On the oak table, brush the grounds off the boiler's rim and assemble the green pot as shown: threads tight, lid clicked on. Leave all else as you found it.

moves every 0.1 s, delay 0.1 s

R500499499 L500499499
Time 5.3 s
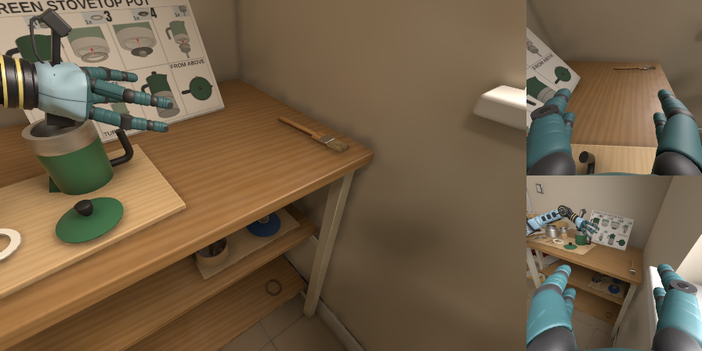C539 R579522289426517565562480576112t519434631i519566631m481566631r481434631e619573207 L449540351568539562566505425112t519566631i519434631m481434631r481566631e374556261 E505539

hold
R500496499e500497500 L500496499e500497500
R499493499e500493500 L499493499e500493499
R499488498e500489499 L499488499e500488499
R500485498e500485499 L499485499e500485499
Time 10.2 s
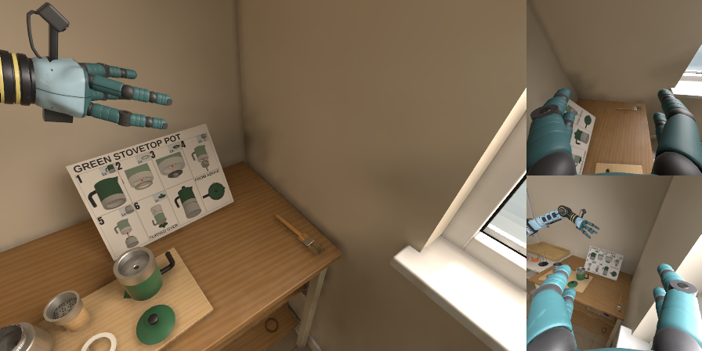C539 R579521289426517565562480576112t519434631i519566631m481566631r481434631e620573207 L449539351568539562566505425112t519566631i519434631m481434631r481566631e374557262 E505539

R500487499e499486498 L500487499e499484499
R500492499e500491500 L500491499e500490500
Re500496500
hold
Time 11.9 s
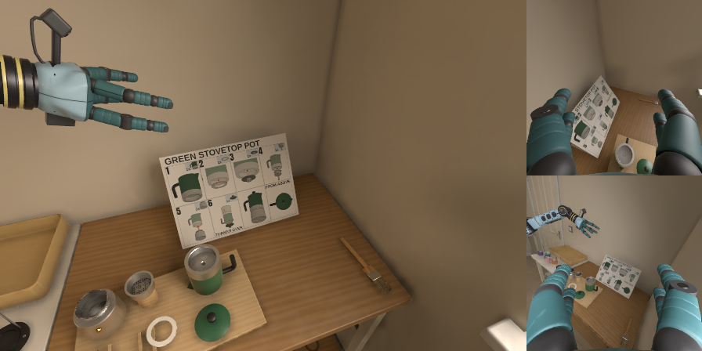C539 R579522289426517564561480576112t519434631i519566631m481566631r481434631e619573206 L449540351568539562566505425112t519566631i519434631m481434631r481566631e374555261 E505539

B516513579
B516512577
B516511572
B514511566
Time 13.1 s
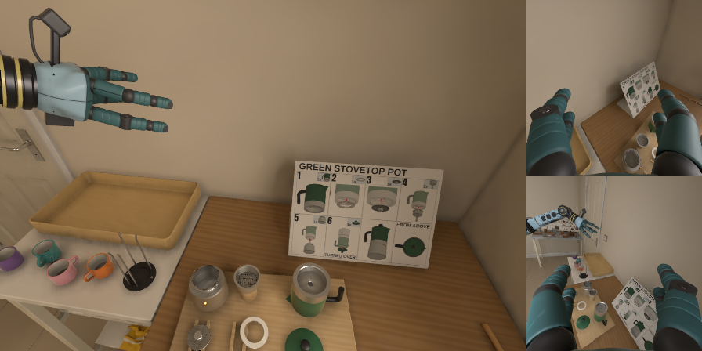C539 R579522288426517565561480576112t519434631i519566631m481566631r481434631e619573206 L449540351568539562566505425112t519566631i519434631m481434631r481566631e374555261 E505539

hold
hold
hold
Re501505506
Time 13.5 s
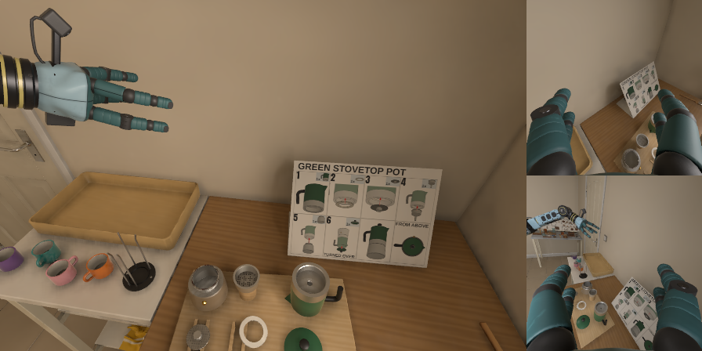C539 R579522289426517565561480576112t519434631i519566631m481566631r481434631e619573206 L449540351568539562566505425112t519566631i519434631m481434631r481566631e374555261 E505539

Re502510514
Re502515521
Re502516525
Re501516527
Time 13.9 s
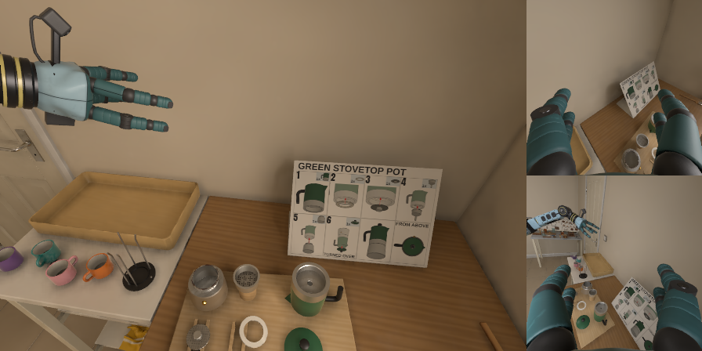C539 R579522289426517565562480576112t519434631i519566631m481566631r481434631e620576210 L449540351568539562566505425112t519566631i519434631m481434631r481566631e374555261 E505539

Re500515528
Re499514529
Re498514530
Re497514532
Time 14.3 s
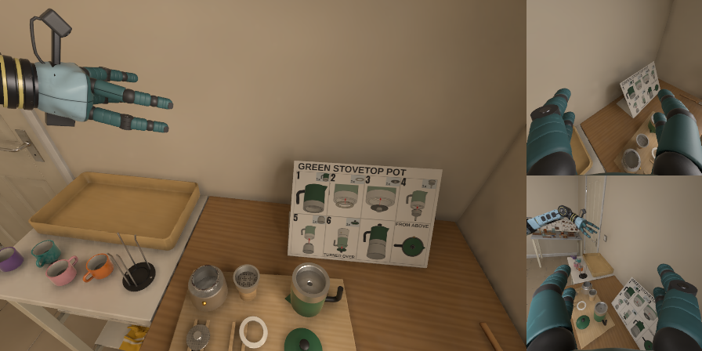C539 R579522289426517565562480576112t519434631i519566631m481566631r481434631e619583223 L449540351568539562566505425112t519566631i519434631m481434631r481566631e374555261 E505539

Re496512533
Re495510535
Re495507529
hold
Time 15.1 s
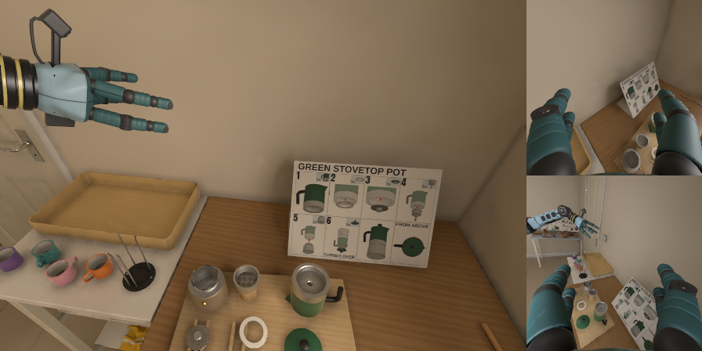C539 R579522288426517565561480576112t519434631i519566631m481566631r481434631e618587236 L449540351568539562566505425112t519566631i519434631m481434631r481566631e374555261 E505539

E500501
E502517
E506544
E510572
E512585
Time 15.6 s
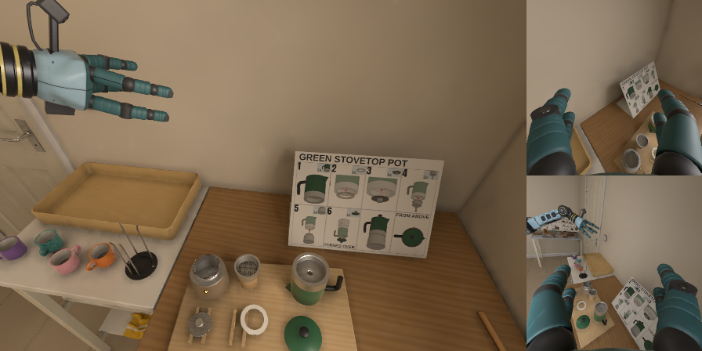C543 R580521289426517565562480576112t519434631i519566631m481566631r481434631e618586235 L450539352568539562566505425112t519566631i519434631m481434631r481566631e374554262 E505542

E511575
E507548
hold
hold
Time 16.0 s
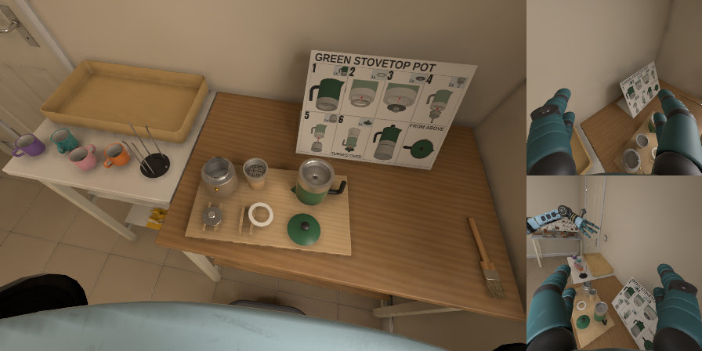C561 R582515289429517568565480573112t519434631i519566631m481566631r481434631e618580234 L455533359571539559562505422112t519566631i519434631m481434631r481566631e376548272 E508560

hold
hold
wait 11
R496501498495498504500t500508500i500492500m500492500r500508500 L504505497494499496500
R492502498488494509500t500512500i500488500m500488500r500512500 L510513495486499492500
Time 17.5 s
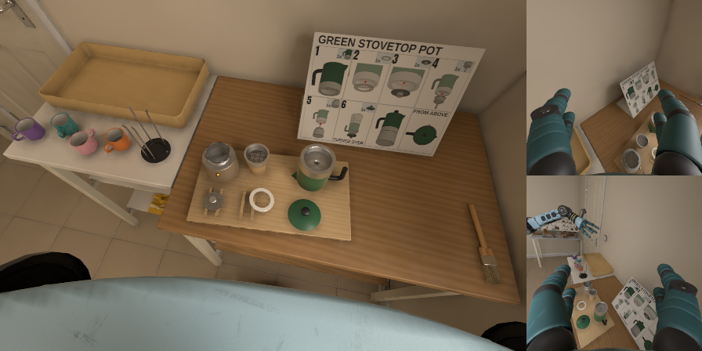C562 R582515289429517569566480573112t519434631i519566631m481566631r481434631e618579234 L456533359571539558562504422112t519566631i519434631m481434631r481566631e376548273 E508562

R486504497477490517500t500511500i500489500m500489500r500511500 L519524491474497485500
R482505497468486524500t500511499i500490499m500489499r500510499 L526533488463496479500
R480503497459483530500t500511499i500489499m500489499r500511499 L532540484453494474500
R481499498453481534500t500511494i500489496m500489496r500511496 L535543481446493472500
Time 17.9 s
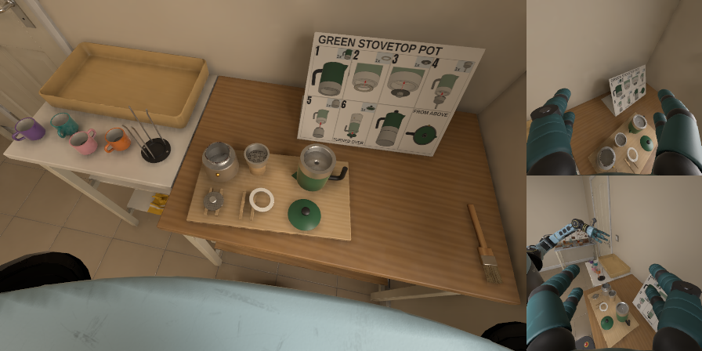C562 R578516289420519556559510580089t519448631i519553631m481553631r481447631e618578233 L462540357576542550563474427112t519566631i519434631m481434631r481566631e377549275 E508562

R485494500450481535500t500514486i500488489m500488488r500512489e505490492 L535541479443491472500
R490490503449483536500t500506491i500488487m500490489r500512487 L534537478442490473500
R495486508449484536500t500505492i500494491m500494491r500506491 L532533478441490474500
R500483512448485536500t500504495i500494493m500494493r500506493 L531530478441490475500
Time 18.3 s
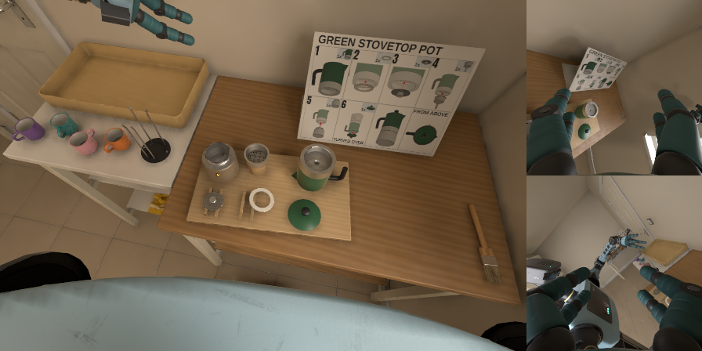C563 R572514288403503525517580558058t519463620i519537621m481538621r481463621e620574230 L476556349588539527545413480112t519566631i519434631m481434631r481566631e379554278 E508562

R507482519448486536500t500503499i500497500m500497499r500503500 L529527480440489476500
R512482525448487537500t500510497i500485496m500485496r500515496e502494494 L527525482440489477500
R518484532449487537500t500504499i500495499m500494499r500506499e502494494 L526522484439489478500
R523488538449488538500t500509496i500488495m500487495r500512495e502494495 L524521485439490479500
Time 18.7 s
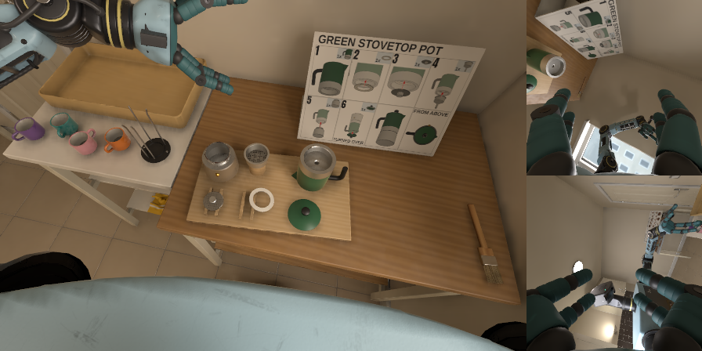C563 R574507296405472516471596497041t519471616i519528617m481529617r481472617e621572229 L487566342595526514515416552112t519566631i519434631m481434631r481566631e380559280 E508562

R528493544449489539500t500496500i500505499m500505499r500495499 L523520487439490480500
R533499549449490540500 L521519489440490480500e506512505
R537507553450491541500 L520518491440490480500e506514504
R541515555451492541500t500498500i500504500r500496500 L518518492439490480500
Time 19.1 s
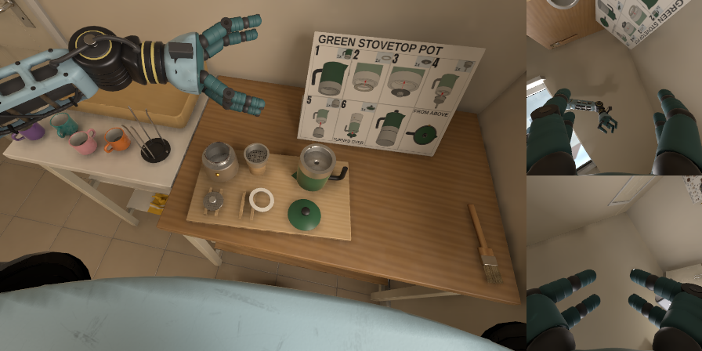C563 R583504310420447527441560446042t519470616i519528615m481528616r481472615e621570228 L494572338598513512493466594112t519566631i519434631m481434631r481566631e382563282 E508562

R543524555453493541500 L517519494439491480500
R544532554455495541500 L515519496439490479500
R543540551458497541500 L514520497440490479500
R543547547460499540500 L512521498440490479500
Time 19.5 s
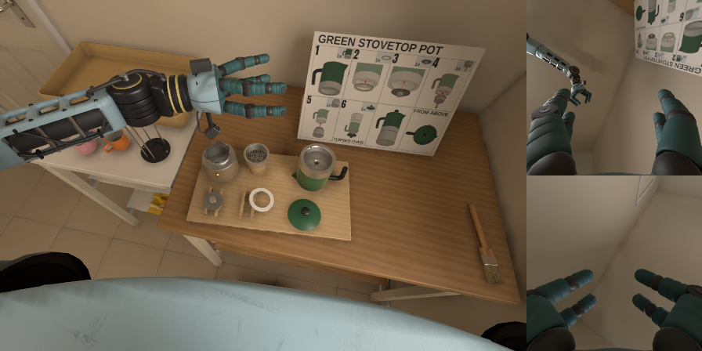C563 R599511330446437556436488424048t519468616i519532616m481532616r481468616e622569227 L501578337598499520482543589112t519566631i519434631m481434631r481566631e384570282 E508562

R541553542462500539500e501495497 L509523499440490478500
R539557537463502538500 L505524500441489476500
R537563531465503537500 L500526502441488475500
R534566525466505536500 L495528505442486474500
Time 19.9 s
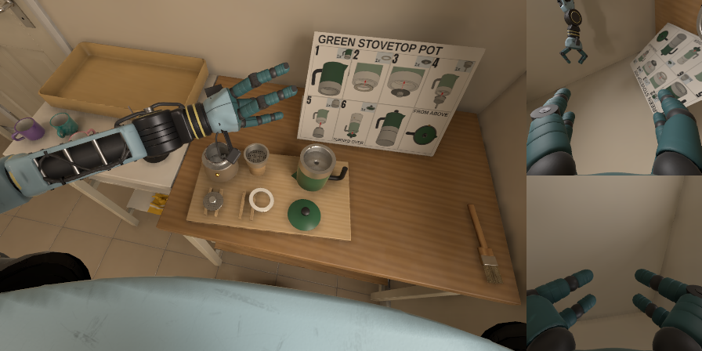C563 R617532349476454585463423448048t519468616i519532616m481532616r481468616e622567226 L505587337592493538498597524112t519566631i519434631m481434631r481566631e389586275 E508562

R532570519468506535500 L487532507443484474500
R529572513468507534500 L479537508445481474500
R525575507469509533500 L468543508447477475500
R522576501469510533500 L458549507449474476500
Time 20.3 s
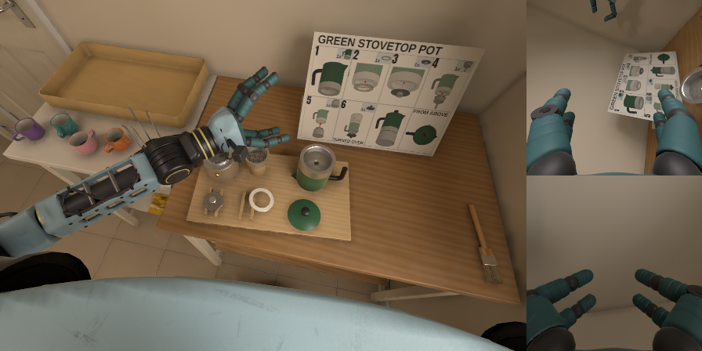C563 R629559356496484599501401484048t519468616i519532616m481532616r481468616e622567225 L500599340581499558530586459112t519566631i519434631m481434631r481566631e396601257 E508562

R518577494470511533500 L450554503452473479500
R515576489470512532500 L445557497456472481500
R510576483470513531500 L443558490460473484500
R507576478470514530500 L442558484463473487500
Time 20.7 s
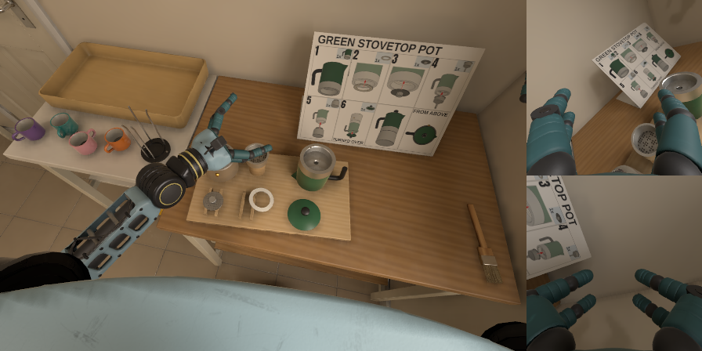C562 R635584355507517598535407514048t519468616i519532616m481532616r481468616e621569225 L485616342565517574561546436112t519566631i519434631m481434631r481566631e405607238 E508562

R504575472470515529500 L445554480468475490500
R501572467470517528500 L451548478473478493500
R499569461469519526500 L462537481479483495500
R497566455469521525500 L473526486486488497500
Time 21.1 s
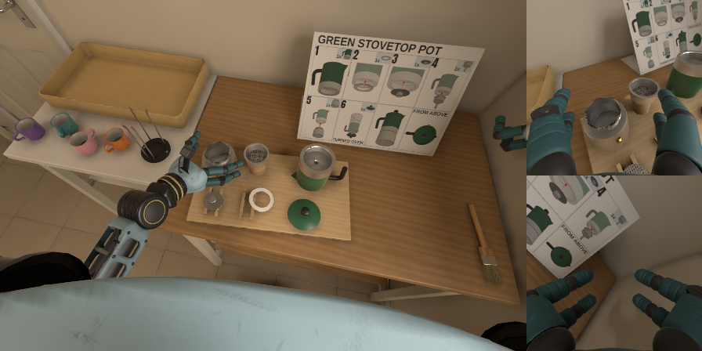C562 R637615344510558581573440534048t519468616i519532616m481532616r481468616e619575225 L464638335545543578585506448112t519566631i519434631m481434631r481566631e418606218 E508562

R496562450468522523500e500500500 L484514492492493499500
R494557445468523521500
R493551439467525518500
R493546436466526515500
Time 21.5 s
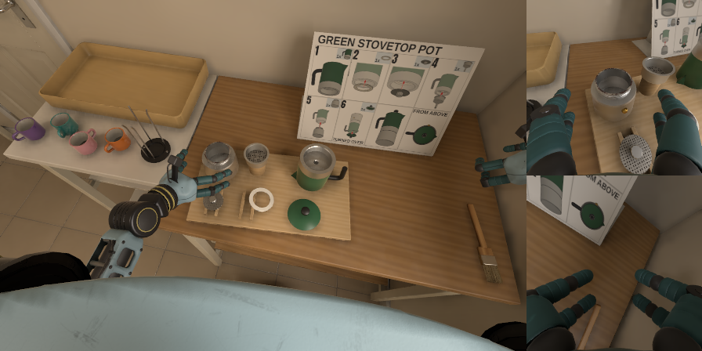C562 R636636329508583555592473529048t519468616i519532616m481532616r481468616e619575225 L459643332540550577589499454112t519566631i519434631m481434631r481566631e421606215 E508562

R493538435467525512500
R493531439469523510500
R494522451475518507500
R495514466482513505500
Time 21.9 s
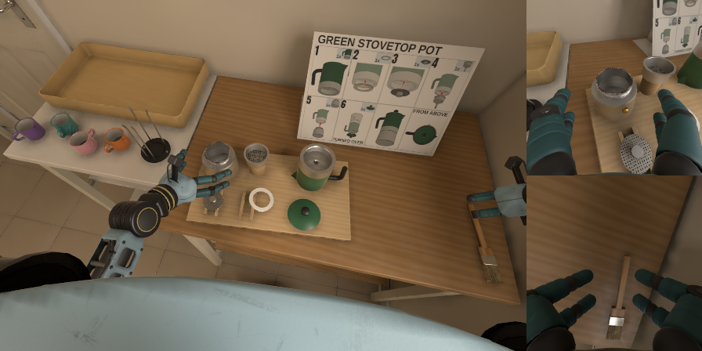C562 R634651306503599517600496505048t519468616i519532616m481532616r481468616e619575224 L459643332539550577589500455112t519566631i519434631m481434631r481566631e421606215 E508562

R497507481490507502500
hold
hold
hold
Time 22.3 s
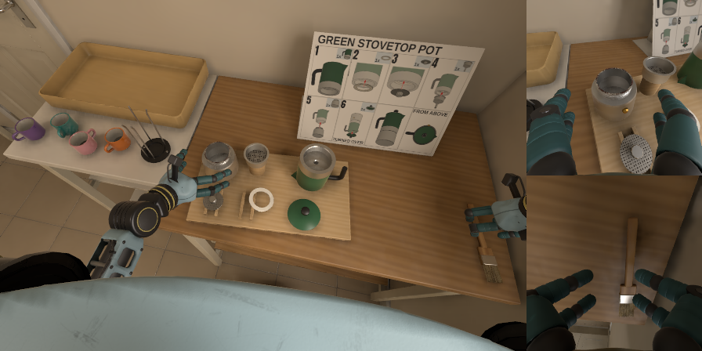C562 R633655296500600500600500493048t519468616i519532616m481532616r481468616e619576225 L459643332539550577589500455112t519566631i519434631m481434631r481566631e421606215 E508562

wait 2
R499499499 L498500499
R498498499
hold
L498499499
hold
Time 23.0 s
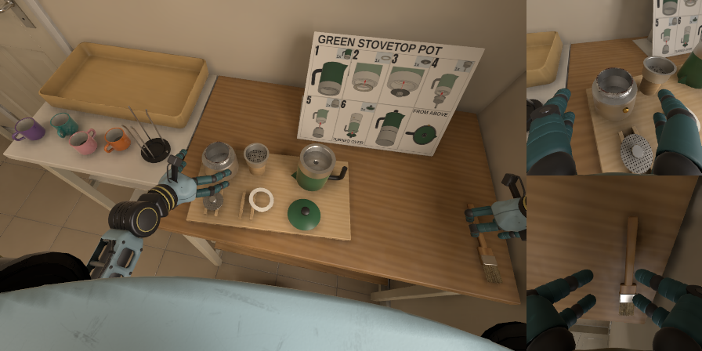C562 R633655296500600500600500493048t519468616i519532616m481532616r481468616e619575225 L459643332539550577589500455112t519566631i519434631m481434631r481566631e421606215 E508562

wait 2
R500501499t500510493i500490493m500491493r500510493 L500502502
R501503499t500502499i500497499m500497499r500503499 L502506505
R503506500t500505498i500492497m500492497r500508497 L505510510
R505508500500501500500t500501497i500499497m500499497r500501497 L507514514
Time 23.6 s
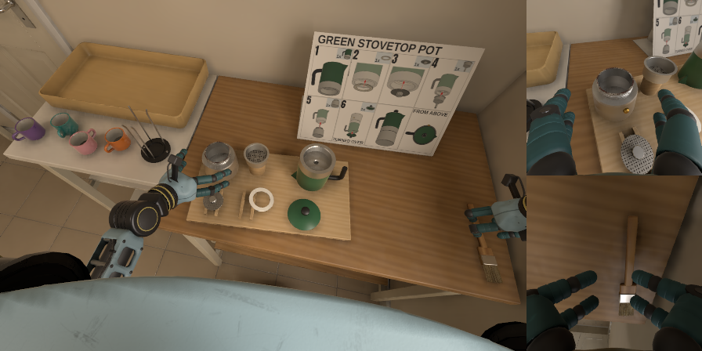C562 R633655296500600500600500493037t519474612i519527612m481527613r481473612e619576225 L459643333539550577589500455112t519566631i519434631m481434631r481566631e421606216 E508562

R507510500t500504496i500499497m500495496r500501497 L509517518
R508512500t500501498i500500498m500500498r500500498 L510519520
R509513500t500503499i500498498m500498498r500502498 L510518520
R508513500t500501499i500498499m500497498r500502499 L509516518t500495500i500505500m500505500r500495500
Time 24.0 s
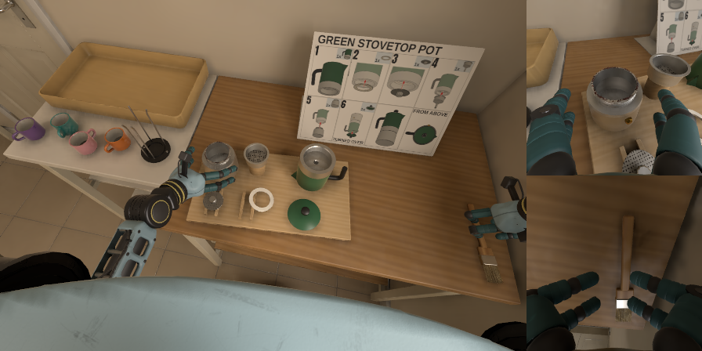C562 R636660296500600500600500492033t519476610i519525610m481524610r481475610e617579227 L463650340539550577589500455112t519566631i519434631m481434631r481566631e425611224 E508562

R507513499t500505497i500493496m500491495r500507496 L507512514
R506513499500501500500t500502499i500498499m500497499r500502499 L504508509t500495500i500505500m500505500r500495500
R504513499t500500501i500499500m500501501r500501500 L501504504t500495500i500505500m500505500r500495500
R503513499m500504502 L500501501t500495500i500505500m500505500r500495500
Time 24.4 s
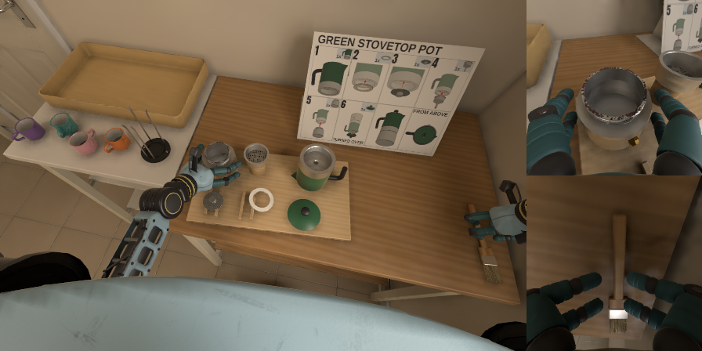C562 R639665296499600500600501492025t519479608i519521608m481518607r481479608e616583229 L465654345539550577589500455105t519560631i519439631m481439631r481561631e427613229 E508562

R501513499500500499500i500501501r500499501 Lt500496500i500504500m500504500r500496500
R500511499t500505500i500496501m500496501r500504501 Lt500496500i500504500m500504500r500496500
R499508500 Lt500496500i500504500m500504500r500496500
R499505500t500505500i500495500r500505500 Lt500496500i500504500m500504500r500496500
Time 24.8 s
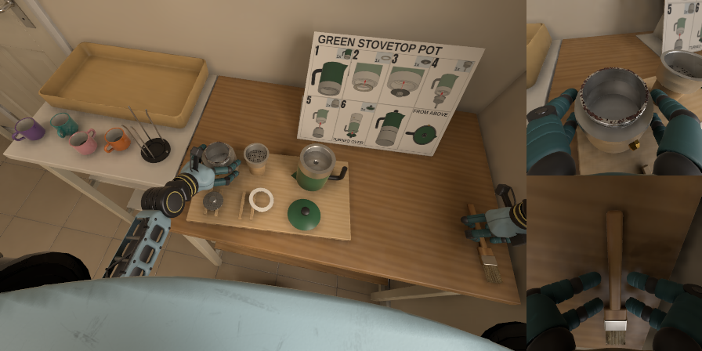C562 R639669296499600500600500492023t519480609i519520609m481520609r481480609e614585231 L466654345539550577589500455094t519555631i519445631m481444631r481555631e427613229 E508562

Rt500505500i500495500m500495500r500505500 Lt500496500i500504500m500499500r500496500
Rt500505500i500495500m500495500r500505500 Lt500501500i500504500r500501500
Rt500505500i500495500m500495500r500505500 Lt500498501m500505501r500496501
Rt500500499i500499500m500499500r500501500 Lt500491501i500514502m500516502r500486502
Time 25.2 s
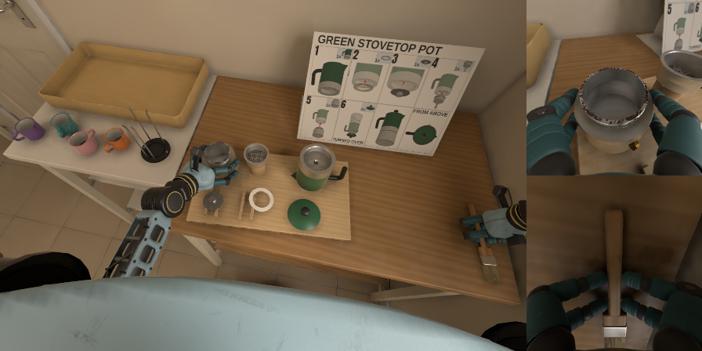C562 R639670296500600500600500492013t519486609i519515609m481515609r481485609e614586231 L466654345539550577589500455089t519552631i519447631m481444631r481554631e427613229 E508562

Rt500502498i500495497m500496497r500504497 Lt500483501i500523501m500525501r500475501
R499500499t500505495i500491493m500491493r500508493 Lt500482500i500525500m500527500r500472500
Rt500508494i500489491m500489491r500511491 Li500525500
Ri500490493m500490493r500510493 Lt500484500
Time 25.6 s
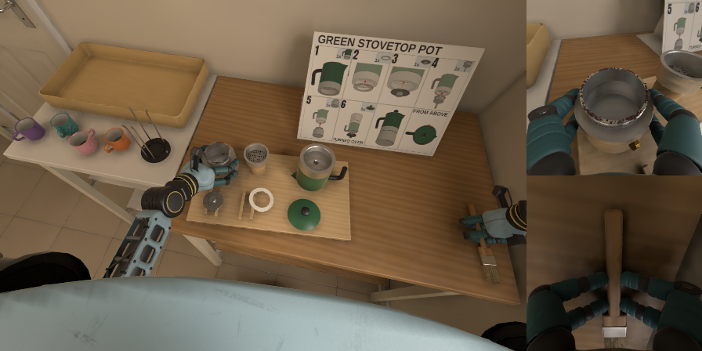C562 R639671296500600500600500492011t519487608i519514608m481514608r481486608e614586231 L466654345539550577589500455085t519550631i519449632m481447632r481552632e427613229 E508562

Rt500506497 Lm500527500r500474500
Rt500506497
hold
hold
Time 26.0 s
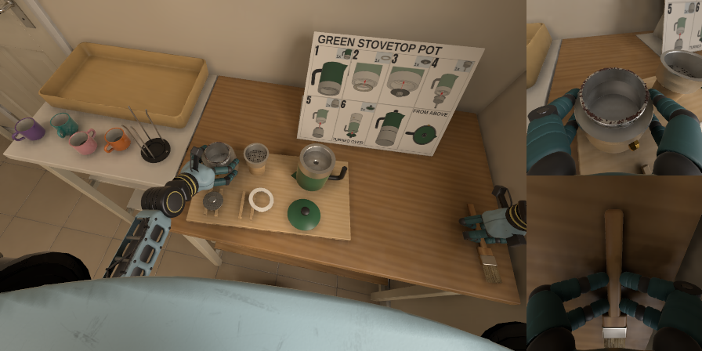C562 R639671296500600500600500492010t519487608i519513608m481513608r481487608e614586231 L466654345539550577589500455085t519550631i519449632m481447632r481552632e427613229 E508562

R499497499 L498498500
R498494499 L498495500501501500500
R496488499500498500500 L498488500501504502500
R492483500500494500500 L499482500502508504500e480498506
R480478501500484500500 L498476501503515509500e463494515
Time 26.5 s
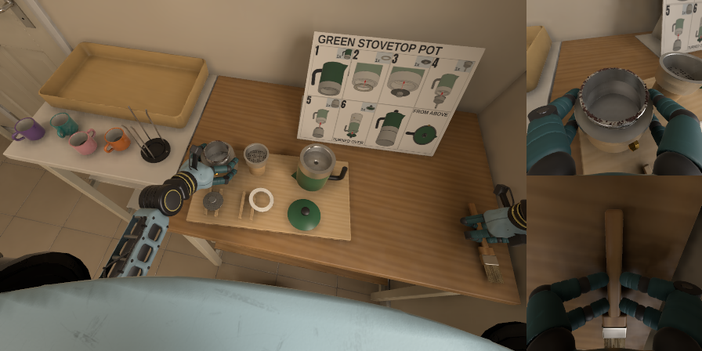C563 R639668296500600500600500493010t519487608i519513608m481513608r481487608e614585230 L465652345540551576588501452084t519550631i519449632m481447632r481552632e426613229 E508562

R466474501501473501500 L496472502505523513500e446488526
R448472503501460501500 L494469504508532517500
R435472504501451501500 L492468506510538518500
R427474504501445501500 L492471508511539518500
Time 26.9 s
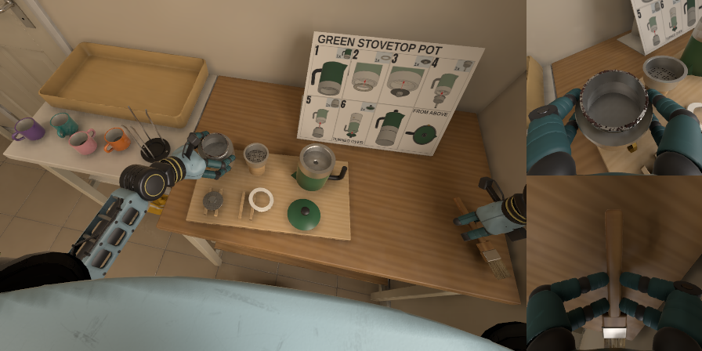C562 R626659298500600501596500528010t519487608i519513608m481513608r481487608e617578226 L465643346553554566569519430083t519549631i519450632m481447632r481552632e410609237 E508562

R424476504502443501500 L491474508510535515500
R423478504502442502500 L493480506508527511500
R423479504502442502500 L495485504506519507500
R423479505503443501500 L498491502504511504500
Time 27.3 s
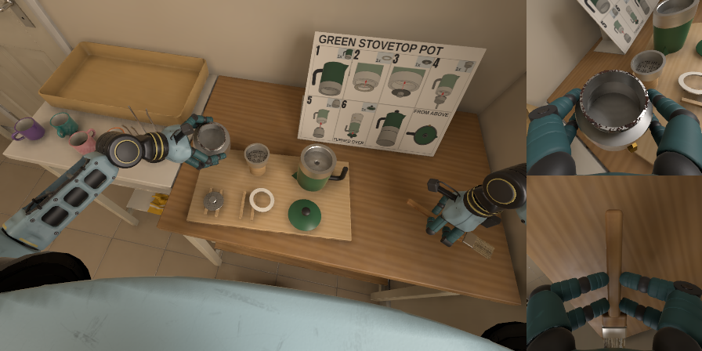C563 R600651299499600503556499583010t519487608i519513608m481513608r481487608e620575226 L463635348566558548532537413083t519549631i519450632m481447632r481552632e392597253 E508562

R422480506503443501500
R422480506504443500500
R422481507504442500500 L499499499
R422481507504443499500
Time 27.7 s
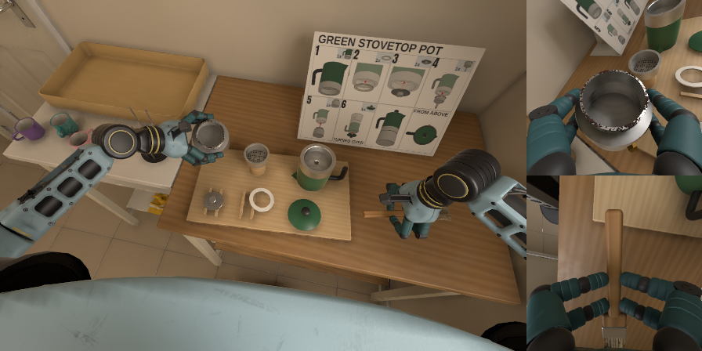C563 R572644301496600505488495599010t519487608i519513608m481513608r481487608e616583233 L463633349567558545525540412083t519549631i519450632m481447632r481552632e390595256 E508562

R422482507504443499500
R422482508505443499500
R423483508505443499500
R423483508505443498500
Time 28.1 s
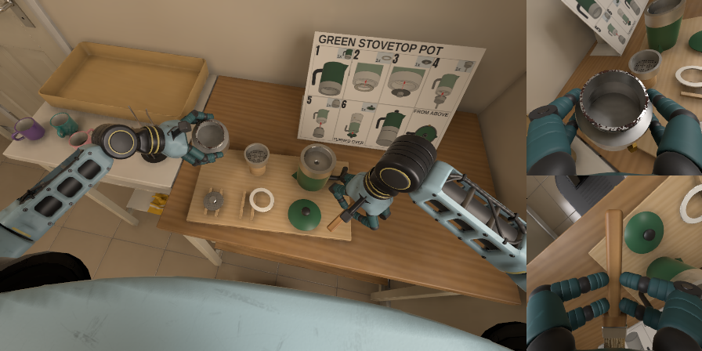C563 R541637305494600507421491561010t519487608i519513608m481513608r481487608e602595252 L463633349567558546525540412083t519549631i519450632m481447632r481552632e390595256 E508562

R423484509506444498500
R423486510506444498500
R424487511506444498500
R429490513506447497500
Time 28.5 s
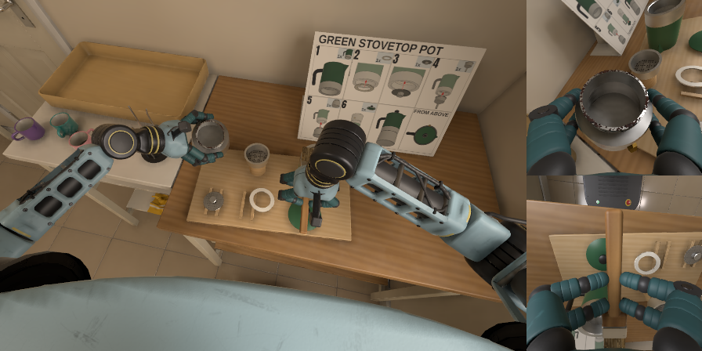C563 R514632309492599508400493495010t519487608i519513608m481513608r481487608e585596271 L463633349567558546525540412083t519549631i519450632m481447632r481552632e390595256 E508562

R437493514506452498500
R452496512505463499500
R467498509503474500500
R483500505502486500500
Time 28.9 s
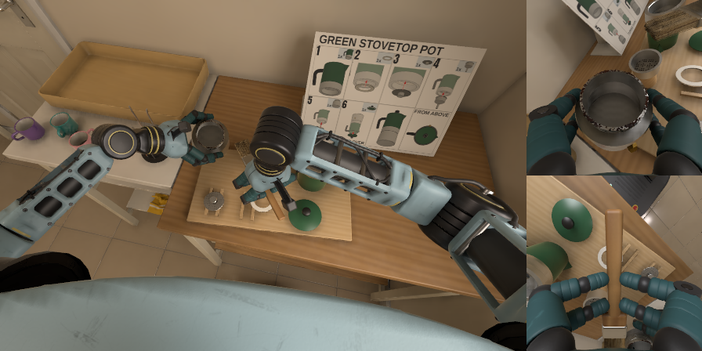C563 R495631313491599510415498447010t519487608i519513608m481513608r481487608e571591282 L463633349568558545525540412083t519549631i519450632m481447632r481552632e391595256 E508562

R494500502
hold
hold
hold
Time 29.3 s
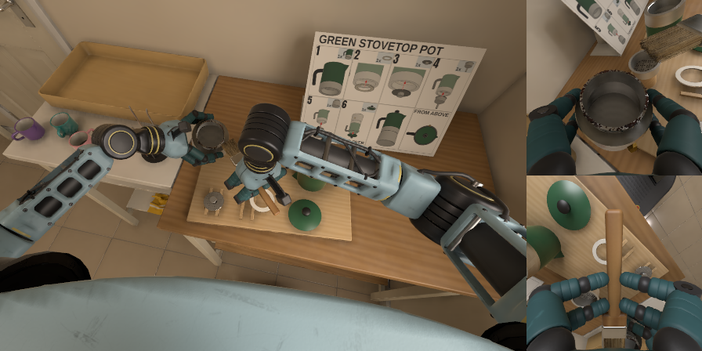C563 R493631314491599510418498443010t519487608i519513608m481513608r481487608e569591283 L463633349568558545525540412083t519549631i519450632m481447632r481552632e390595256 E508562

R501500499500500501500
hold
L502499498
hold
L502498498
